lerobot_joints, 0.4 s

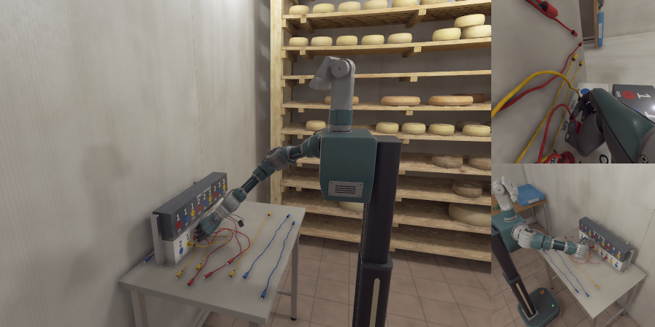R joints 64 38 -106 74 24 0 -5, 644 -107 33, 68 -5 -73, 8 100 1, 2, tips 17 34 106, 18 57 108, 6 44 64, -10 42 57, -22 42 52. Torso joints 802. Base. Camera 121 1009 733, 24 -93 -27, -97 -25 -2
{"j1.pos": 64.2, "j2.pos": 38.4, "j3.pos": -105.7, "j4.pos": 74.1, "j5.pos": 23.9, "j6.pos": 0.2, "j7.pos": -5.0, "grip.pos": 2, "thumb_x.pos": 17.4, "thumb_y.pos": 33.7, "thumb_z.pos": 106.5, "index_x.pos": 18.3, "index_y.pos": 57.4, "index_z.pos": 108.3, "middle_x.pos": 6.3, "middle_y.pos": 44.3, "middle_z.pos": 64.5, "ring_x.pos": -10.0, "ring_y.pos": 42.4, "ring_z.pos": 57.2, "little_x.pos": -21.7, "little_y.pos": 41.5, "little_z.pos": 51.9, "t1.pos": 801.8, "forward.pos": 0.0, "left.pos": 0.0, "turn_left.pos": 0.0}

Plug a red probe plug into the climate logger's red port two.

{"j1.pos": 64.5, "j2.pos": 38.2, "j3.pos": -106.0, "j4.pos": 73.8, "j5.pos": 24.0, "j6.pos": 0.4, "j7.pos": -4.8, "grip.pos": 0, "thumb_x.pos": 18.9, "thumb_y.pos": 43.2, "thumb_z.pos": 102.0, "index_x.pos": 20.8, "index_y.pos": 47.9, "index_z.pos": 102.8, "middle_x.pos": 6.3, "middle_y.pos": 44.3, "middle_z.pos": 64.7, "ring_x.pos": -10.0, "ring_y.pos": 42.4, "ring_z.pos": 58.2, "little_x.pos": -20.7, "little_y.pos": 40.5, "little_z.pos": 52.9, "t1.pos": 801.8, "forward.pos": 0.2, "left.pos": 0.0, "turn_left.pos": 0.0}
